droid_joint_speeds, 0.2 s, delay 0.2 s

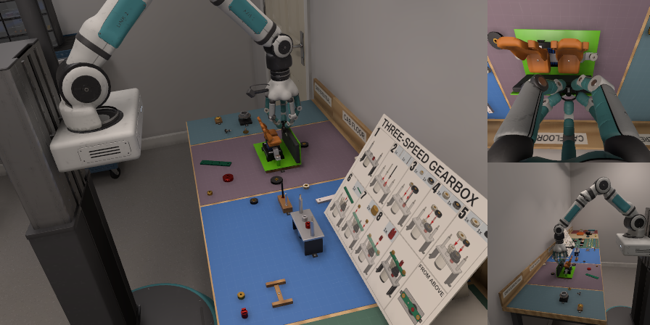R joints -15 39 98 0 42 -22, 599 144 111, 1 0 -100, 80 60 0, 27, tips 0 -21 146, 20 -7 146, 13 17 146, -13 18 146, -20 -7 146. Torso joints 771. Base. Camera 313 -1048 709, 10 85 -52, 98 -18 -11

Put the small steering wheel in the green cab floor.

[0.00, 0.01, 0.01, 0.00, -0.02, 0.14, 0.92, 0.000, 0.000, 0.000, 0.000, 0.000, 0.000, 0.000, 0.000, 0.000, 0.000, 0.000, 0.000, 0.000, 0.000, 0.000, 0.000, 0.000, 0.000, 0.00]
